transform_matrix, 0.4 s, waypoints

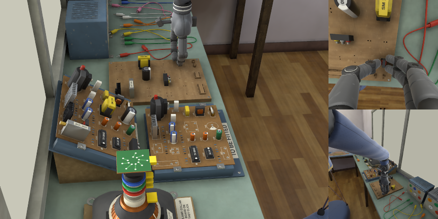R 751 -295 801, 0 0 -100, 28 -96 -1, 11, tips 0 -17 177, 15 16 178, -15 16 178. Base. Camera 623 946 1591, 11 -76 -64, -99 -16 3
matrix: 0.960 0.279 -0.004 0.751 0.279 -0.960 0.004 -0.295 -0.003 -0.005 -1.000 0.801; gripper: 0.011; thumb: 0.000 -0.017 0.177; index: 0.015 0.016 0.178; middle: -0.015 0.016 0.178
base: 0.000 0.000 0.000

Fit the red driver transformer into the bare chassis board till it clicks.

matrix: 0.960 0.279 -0.004 0.751 0.279 -0.960 0.005 -0.295 -0.003 -0.006 -1.000 0.801; gripper: 0.000; thumb: 0.000 -0.012 0.175; index: 0.015 0.011 0.177; middle: -0.015 0.011 0.177
